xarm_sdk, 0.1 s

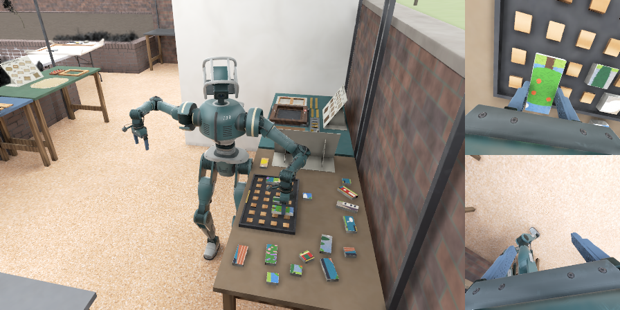R 198 -476 1045, -1 1 -100, -50 -87 0, 110. L 407 447 886, 1 0 -100, -100 -4 -1, 49. Base. Camera 1744 532 1983, -83 -23 -50, -26 97 -1
right.set_servo_cartesian([197.6, -476.0, 1045.1, -179.8, 0.7, -30.0])
right.set_gripper_position(850)
left.set_servo_cartesian([407.4, 446.7, 885.8, -179.3, -0.1, -87.6])
left.set_gripper_position(377)
base.move(0.0, 0.0, 0.0)

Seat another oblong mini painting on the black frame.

right.set_servo_cartesian([197.5, -476.0, 1045.1, -179.8, 0.7, -30.0])
left.set_servo_cartesian([407.5, 445.3, 880.9, -179.3, -0.1, -87.6])
left.set_gripper_position(317)
